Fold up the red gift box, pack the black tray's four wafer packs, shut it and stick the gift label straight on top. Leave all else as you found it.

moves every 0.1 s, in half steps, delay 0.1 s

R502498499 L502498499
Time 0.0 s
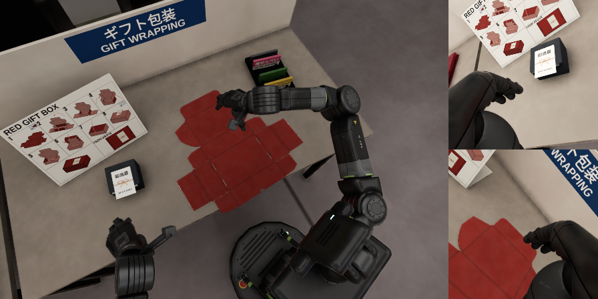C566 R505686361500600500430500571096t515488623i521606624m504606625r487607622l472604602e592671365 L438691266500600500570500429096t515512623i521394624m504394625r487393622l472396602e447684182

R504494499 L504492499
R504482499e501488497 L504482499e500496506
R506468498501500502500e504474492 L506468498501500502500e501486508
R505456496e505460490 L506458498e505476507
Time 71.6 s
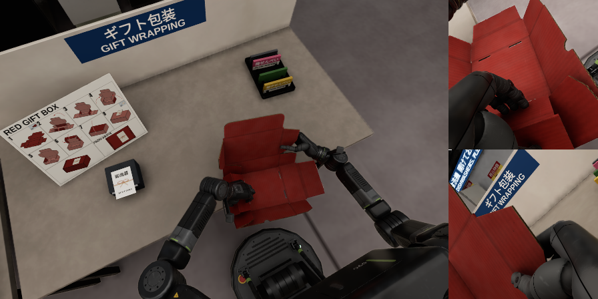C566 R557727354403498475475489596000t516542623i520557624m505551624r488548620l473552609e643720274 L515749302496599487406492467052t514485624i521422626m504415624r488414621l473422609e460681236

Lr499501500
L481534483
L479534482
L479534482487498511500
hold
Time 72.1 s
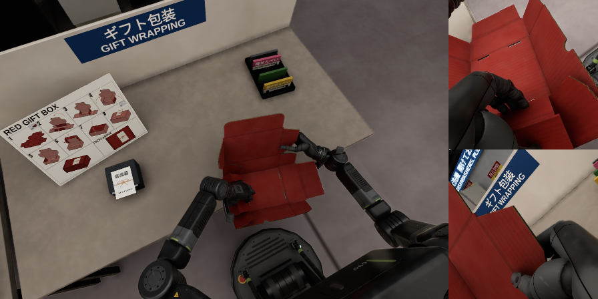C566 R557727353403498475475489596000t516542623i520557624m505551624r488548620l473552609e643720274 L515749302495599487406491467052t514485624i521422626m504414624r488413621l473422609e460680237

hold
hold
Rt492523488i500490496 L479532484
L477532483491498505500
L477532483492496501500
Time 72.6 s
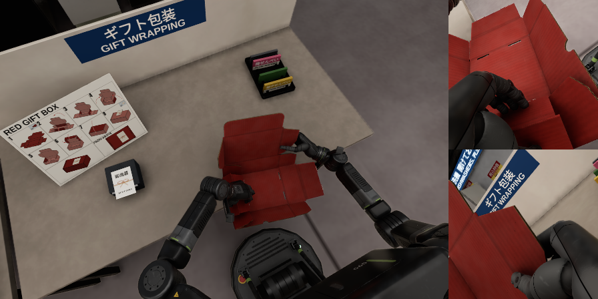C566 R557728353403498475475490596000t516542623i520557624m505550624r488548620l473552609e643720274 L515749302494599486406490467052t514485624i521422626m504414625r488413621l473421609e460680236

L475530483494496494500
R498502501 L475530483498496488500
L478528485499494485500r500502500l499502501
L478526487500494483500
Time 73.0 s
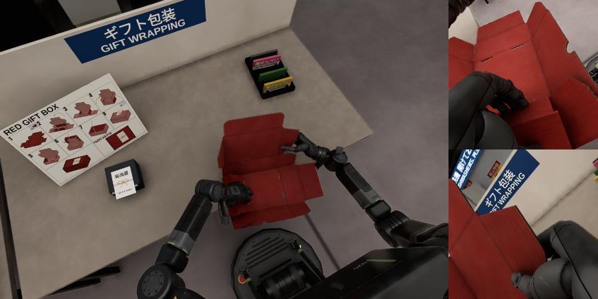C566 R557728353403498475475490596000t516542623i520557624m505550624r488548620l473552609e643720274 L514750301502599489406498467052t514484624i521421626m504413626r487412621l474419609e459682233

L478524487501494480500r500501500l499503501
L481524488503494480500l499502500
L483522489503494480500
L484522491505492477500e504518475
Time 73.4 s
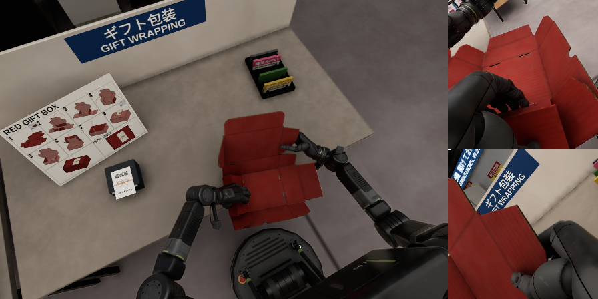C566 R557727354403498475475489596000t516542623i520558624m505550624r488548620l473552609e643720274 L512750300518598493407514465048t514481623i521421626m504415626r487411621l474414608e459685227

L487522492505494477500
L489522493504494482500
L492522494502494487500
hold
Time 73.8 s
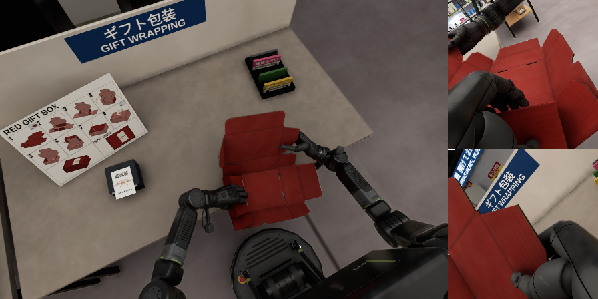C566 R557727354403498475475489596000t517542623i520558624m505550624r488548620l473552609e643720274 L511750300529596496410525464045t514479622i521422626m504416626r487411621l474413608e460687225

Lr500501500
Rt491522488 Lr500501500
hold
R496502501 L499518498499498498500r500501500
R495502504497498497500 L497512499497498499500
